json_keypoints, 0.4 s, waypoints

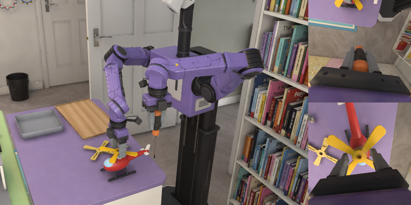R 490 129 112, 0 0 -100, 9 100 0, 64. L 444 322 320, -1 0 -100, -98 17 1, 30. Base. Camera 1111 1177 939, -55 -71 -44, -81 59 4
{"right": {"points": [490.5, 129.4, 231.6, 486.3, 87.4, 111.6, 494.0, 171.1, 111.5]}, "left": {"points": [445.0, 322.0, 439.5, 419.6, 326.1, 319.7, 468.9, 317.4, 319.4]}, "base": [0.0, 0.0, 0.000]}

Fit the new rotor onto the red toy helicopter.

{"right": {"points": [485.9, 125.2, 253.7, 481.9, 83.0, 133.8, 489.5, 166.8, 133.6]}, "left": {"points": [444.6, 321.6, 440.1, 424.0, 324.9, 320.2, 463.8, 317.9, 320.0]}}
